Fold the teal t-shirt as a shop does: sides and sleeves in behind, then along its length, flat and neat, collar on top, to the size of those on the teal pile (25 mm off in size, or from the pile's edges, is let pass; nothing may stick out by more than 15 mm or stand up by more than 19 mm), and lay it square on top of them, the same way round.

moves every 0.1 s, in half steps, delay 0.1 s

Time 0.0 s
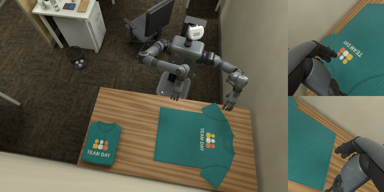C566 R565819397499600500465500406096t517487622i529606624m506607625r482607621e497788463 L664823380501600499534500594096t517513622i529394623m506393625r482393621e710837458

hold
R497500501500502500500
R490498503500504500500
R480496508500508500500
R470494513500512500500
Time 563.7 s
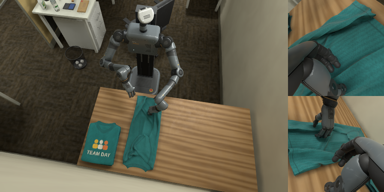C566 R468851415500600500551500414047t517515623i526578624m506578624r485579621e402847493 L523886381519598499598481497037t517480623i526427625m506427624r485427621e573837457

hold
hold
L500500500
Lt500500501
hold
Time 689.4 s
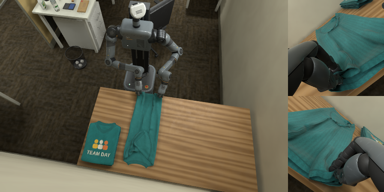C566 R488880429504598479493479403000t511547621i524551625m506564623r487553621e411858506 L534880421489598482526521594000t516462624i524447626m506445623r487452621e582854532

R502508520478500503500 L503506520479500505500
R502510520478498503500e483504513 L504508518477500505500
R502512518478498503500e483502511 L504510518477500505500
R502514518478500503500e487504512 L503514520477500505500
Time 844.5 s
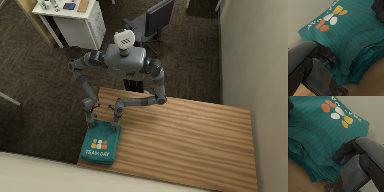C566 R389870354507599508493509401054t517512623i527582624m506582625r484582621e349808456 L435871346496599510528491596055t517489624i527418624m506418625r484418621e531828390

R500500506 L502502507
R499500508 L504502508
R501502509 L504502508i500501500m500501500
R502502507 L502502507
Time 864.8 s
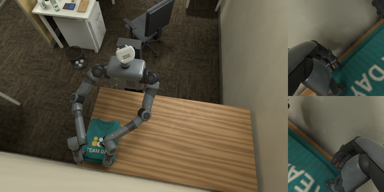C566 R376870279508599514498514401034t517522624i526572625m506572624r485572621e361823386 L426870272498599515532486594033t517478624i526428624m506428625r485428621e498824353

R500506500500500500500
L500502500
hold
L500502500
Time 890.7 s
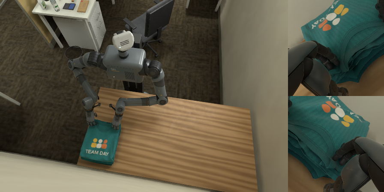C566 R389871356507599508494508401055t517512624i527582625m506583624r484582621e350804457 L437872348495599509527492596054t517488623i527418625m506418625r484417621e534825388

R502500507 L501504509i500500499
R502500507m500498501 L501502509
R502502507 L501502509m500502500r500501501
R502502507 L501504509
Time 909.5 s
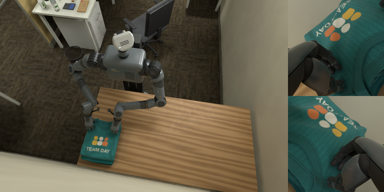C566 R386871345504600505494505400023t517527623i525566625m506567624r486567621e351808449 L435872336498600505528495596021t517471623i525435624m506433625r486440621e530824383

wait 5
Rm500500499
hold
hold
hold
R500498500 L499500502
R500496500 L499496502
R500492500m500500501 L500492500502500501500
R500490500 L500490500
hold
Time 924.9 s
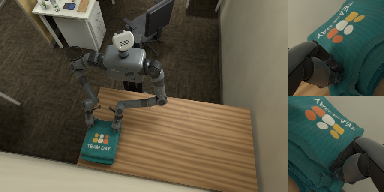C566 R387872348503600498493498400000t513546622i524552625m506560623r487549621e353809456 L436872339497600499528502596000t516456623i524442626m506438624r487447621e532825387

R499494502 L503498503
R499488502 L503492503502500501500
R499484502501500498500t508530484 L503486503
R499486502r500501500 L501486503
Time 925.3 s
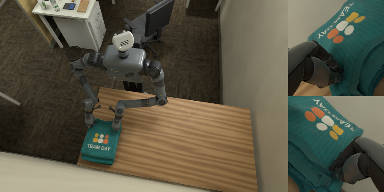C566 R387870349503600498493498400000t513546622i524552625m506560623r487550621e353808456 L437871340496600500528501596000t516455623i524442626m506439623r487447621e533825387

R499488502 L501488503
L499492502500498500500
L500498500
hold
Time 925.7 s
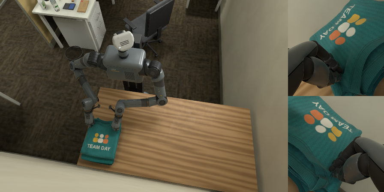C566 R387868349503600498493498400000t513546622i524552625m506560623r487550621e352807456 L437869340496600500527501596000t515455623i524443626m506440623r487447621e533825387

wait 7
R501494503 L501496503
R502488505 L502490505
R501486509 L502484505500502500500
R501484509 L502482507
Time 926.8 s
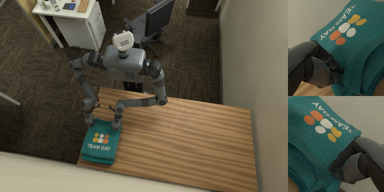C566 R387867349503600498493499400000t513546622i524552625m506560623r487551621e351807457 L437868340496600500527501596000t515455623i524443626m506440623r487447621e533825387

R500484506 L502482507
R501486504 L502488505
L501492503
hold
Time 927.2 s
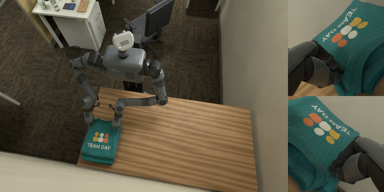C566 R387864351503600498493498400000t513546622i524552625m506560623r487551621e350805458 L437864342496600500528501596000t515455623i524443626m506440623r487447621e533825387

hold
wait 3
R500502500t508525487i499482492m500496498r500502501 L500502500t505474486i498520491m500504498r500498500
Rt505505497i500500499m500504501r499512501 L500504500t503494496i500505497m500496500r499491500
R501506498t504480501i502517500m500513502r498517501 L498508499t501519501i501488499m500487501r498480501
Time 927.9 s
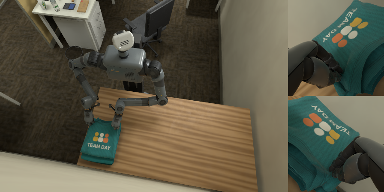C566 R387864351503600498493499400000t513546622i524552625m506560623r487552621e350805458 L437864342496600500528501596000t515455623i524442626m506440623r487446621e533825387

R501510498502500501500t505475502i502522500m500515502r498518500 L497510501501500498500t502526501i502483499m500485501r499484500
R500510500t504470501i502521499m500512501r499511499 L499508502503500499500t501529501i502481500m500489501
R500508500504498499500t501484500i501511499m500505500r499509499 L499508502504500499500t500515500i501490500r499493499
R501506504t500494500 L501508504504500499500t500505500i500497500
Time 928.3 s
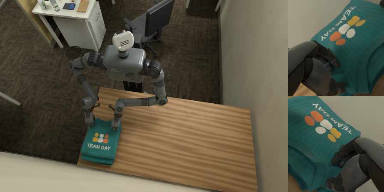C566 R387866351503600500493500400039t517520624i526574625m506576625r485571621e351806457 L437866342497600501528500596040t517481623i526425625m506425624r485429621e533825387

R502506507504500499500 L502506507504500499500
R501506509506500500500 L504504508505500498500t500499500i500501500
R502504507506500500500i500499500 L502504507505500498500
R502502505504500499500 L500502506504500499500
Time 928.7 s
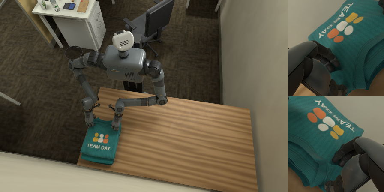C566 R387867352503600504494504400043t517517624i526576624m506576625r485576621e350805456 L437867343498600505528496596042t517483623i526424625m506424624r485424621e533826388

R502502505504500499500 L501502504504500499500
R501500504 L501500504
L501500503
R501500503
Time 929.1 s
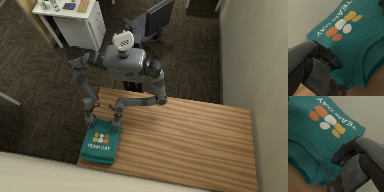C566 R387867353503600506494506400043t517517624i526575624m506576625r485576621e350805456 L437868345499600507528494596042t517482623i526424625m506424624r485424621e532826388

hold
R500500500
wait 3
R501500503 L501500503501500498500
R501502504503500499500 L502502505503500499500e501496496
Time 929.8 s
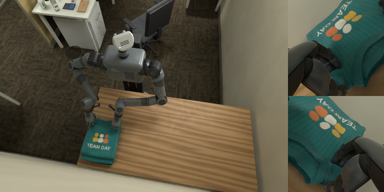C566 R387867353504600506494506400043t517517624i526575624m506576625r485576621e350805456 L437868345498600507528494596042t517482623i526424625m506424624r485424621e532826388

R501504509 L501502509e503498497
R502504511503500499500 L505504510503500499500
R503504516 L505504515503498499500
R502502518502500501500m500499500 L507504517
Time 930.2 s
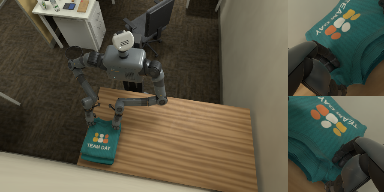C566 R388868355504600508494508401043t517517624i526575624m506577625r485576621e350804457 L438868346499600509528492596042t517482623i526424625m506424624r485424621e533826388

R502502520 L506502519
R502502520 L506502519
R502502520 L504502518
R502502518 L503502520
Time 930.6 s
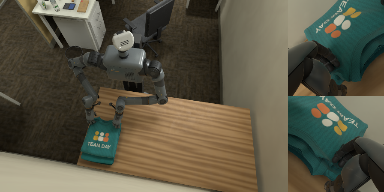C566 R388868359504600508494509401043t517517624i526575624m506577625r485576621e350803460 L439869350499600509527491596042t517482623i526424625m506424624r485424621e534826390

R504502518 L503500520
R504500518m500499499 L504500518
R502500518 L503500516m500501500
R501500515 L503500516
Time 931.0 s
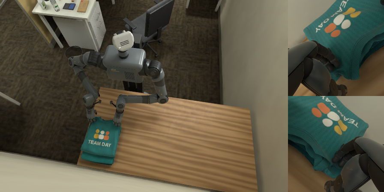C566 R389869363504600508494509401043t517517624i526575624m506576625r485576621e350802463 L440869354499600509527491596042t517482623i526424625m506424624r485424621e535827392

R502500511m500499500 L502500511
R502500507
L499500502
Rm500498500
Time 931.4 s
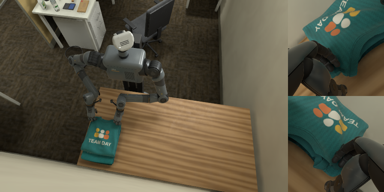C566 R389868365504600508494509401043t517517624i526575624m506576624r485576621e351801466 L440869357499600509527491596042t517482623i526424625m506424624r485424621e536827393

L500500500
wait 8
Rm500499500
hold
Rm500499500
Rm500499500
Rm500499500
Rm500500499
Rm500500499
Rm500499500
Rm500500501
hold
Rm500499500
hold
R500498500 L500498500
R500494500 L500494500
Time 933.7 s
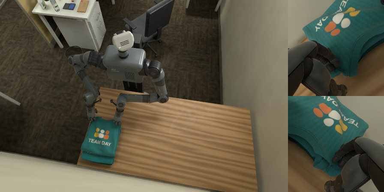C566 R389869365504600508494509401043t517517624i526575624m506576625r485576621e351801466 L440869357500600509527491596042t517482623i526424625m506424624r485424621e536827393

R500484500 L500486500
R500476500500502500500 L500478500502502501500
R499470497e487484493 L501470498
R500468494 L501466496
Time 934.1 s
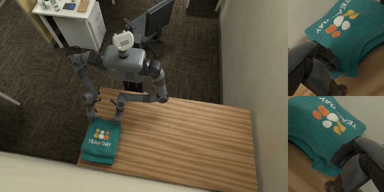C566 R389865365504600508493509401042t517517624i526575624m506575625r485576621e350800466 L440866357499599510528491596042t517482623i526424625m506424624r485424621e536827393

R497470484500498500500 L500466487497502501500e500492483
R494476470 L499470478
R493484472499498502500m500501500 L500478481498502499500
R496492486 L500490489
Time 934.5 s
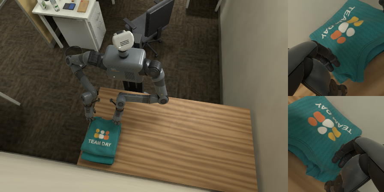C566 R388859361504600508494508401042t517517624i526575624m506575625r485576621e347798462 L440859353499600509529492595042t517482623i526424625m506425624r485424621e535826390

hold
hold
hold
hold
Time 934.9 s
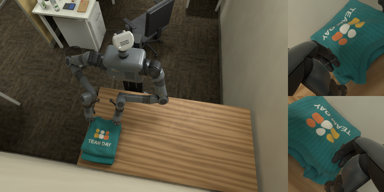C566 R388858360503600508494508401043t517517624i526575624m506576625r485576621e346798460 L440858353499600508529492595042t517482623i526424625m506425624r485424621e535826389

hold
R502502501
R502502501
hold
